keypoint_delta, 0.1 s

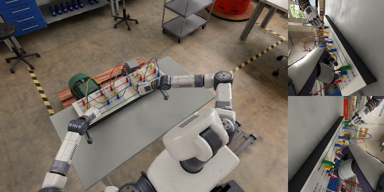R -17 952 746, -46 64 62, -80 0 -60, 11, tips 15 29 125, 15 66 126, 6 43 71, -10 41 65, -22 40 59. L -295 950 543, -41 73 55, -81 0 -59, 11, tips 15 -28 125, 15 -65 125, 6 -42 71, -10 -41 65, -21 -40 58. Base. Camera 1043, 2 81 59, 100 -2 0

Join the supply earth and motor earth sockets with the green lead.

R500499500494500495506500504t500505500i501494500m500500502r500499500l501499501 L500500499505499504494499496t500494500i500504501m500499502r500500500l500501502 B500500500
